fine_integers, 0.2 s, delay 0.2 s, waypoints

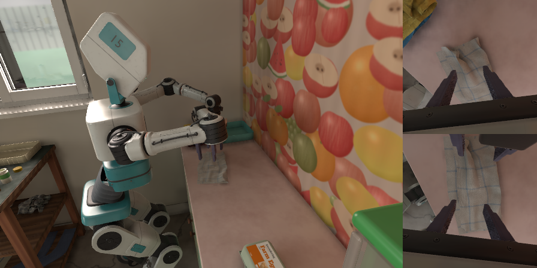R 422 -44 79, 9 7 -99, 75 -67 2, 65. L 505 44 81, -3 -2 -100, 76 -65 -1, 63. Base. Camera 62 -1010 701, 30 85 -43, 93 -36 -8
42222,-4398,7946,-28344,-12699,-1686,6499,50465,4428,8145,28486,13132,-606,6282,0,0,0

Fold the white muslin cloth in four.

41529,-3933,8642,-29175,-10549,-2122,6099,50769,2810,8845,29376,10835,-609,6281,-1,-1,4
